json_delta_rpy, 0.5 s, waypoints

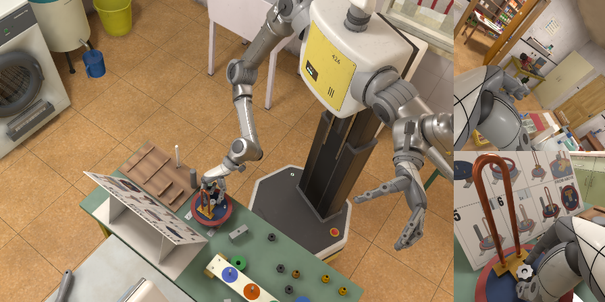R 533 18 871, 30 52 -80, 87 -50 0, 17, tips 15 27 134, 17 74 135, 6 47 80, -11 44 71. L 398 518 1518, 97 9 -22, 10 -99 4, 104, tips 9 10 133, 25 -112 135, 6 -113 135, -11 -113 131. Base. Camera 890 696 2363, -29 -47 -83, -87 48 3

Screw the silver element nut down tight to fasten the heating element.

{"right": {"position": {"x": -0.8, "y": 1.6, "z": -0.1}, "rotation": {"roll": 0.1, "pitch": 0.1, "yaw": 0.1}, "grip": 0.10, "thumb": {"thumb_x": 1.0, "thumb_y": 4.0, "thumb_z": 0.0}, "index": {"index_x": 0.0, "index_y": -5.0, "index_z": 0.0}, "middle": {"middle_x": -0.1, "middle_y": 0.0, "middle_z": 0.1}, "ring": {"ring_x": 0.0, "ring_y": 0.3, "ring_z": -0.7}}, "left": {"position": {"x": -0.7, "y": 2.6, "z": -0.7}, "rotation": {"roll": -0.1, "pitch": -0.1, "yaw": 0.0}}, "base": {"forward": -0.1, "left": 0.0, "turn_left": 0.0}}
